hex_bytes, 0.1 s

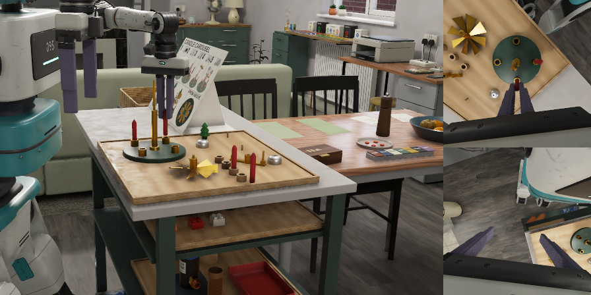R -268 234 1068, 0 100 0, 4 0 100, 128. L -152 382 1566, 1 100 -1, -96 1 28, 12. Camera 1357, 1 29 96, 100 -3 0

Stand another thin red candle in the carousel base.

8008008008008008000007FD801849800800800FFA
